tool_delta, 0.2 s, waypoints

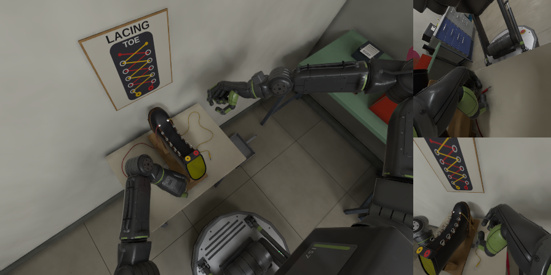R 81 570 370, -52 71 -47, -61 8 79, 5, tips 17 32 106, 18 62 108, 6 44 74, -10 40 66, -21 39 60. L -32 804 149, 8 98 15, -91 1 43, 6, tips 17 -32 106, 18 -62 107, 6 -43 74, -10 -40 66, -22 -39 59. Base. Camera 800, 10 90 42, 99 -11 0

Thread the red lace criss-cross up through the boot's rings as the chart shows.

R500501500500500500499t500500500i500500500m500500500r500500500l500500500 L502502501500500500502t500500501i499498503m500500500r500500500l500500500
